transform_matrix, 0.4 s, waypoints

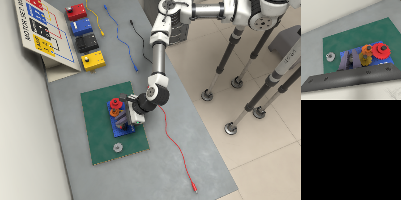R 906 55 872, 69 -19 -69, -27 -96 -1, 11. Base. Camera 938 431 1756, -19 -40 -89, -89 46 -2
matrix: 0.668 -0.267 0.695 0.906 -0.191 -0.964 -0.187 0.055 0.719 -0.008 -0.695 0.872; gripper: 0.011
base: 0.000 0.000 0.000

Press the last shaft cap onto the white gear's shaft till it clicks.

matrix: 0.676 -0.267 0.687 0.906 -0.188 -0.964 -0.189 0.056 0.712 -0.001 -0.702 0.868; gripper: 0.000
